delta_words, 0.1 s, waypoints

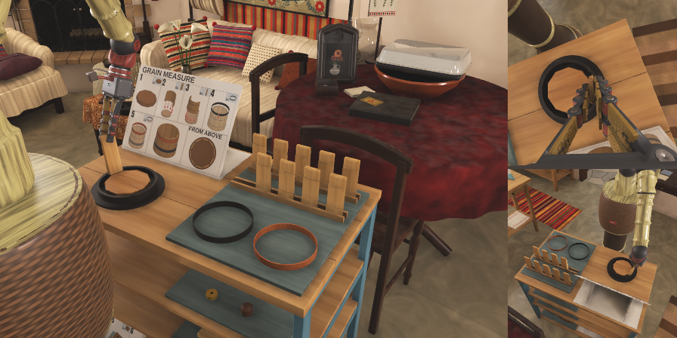R -442 615 1227, -24 91 -34, -66 10 74, 9. Base. Camera 766, -1 51 86, 100 1 0

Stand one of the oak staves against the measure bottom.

R right 8 down 4 near 10 tipaway 4 tipleft 3 close 9 B500500500
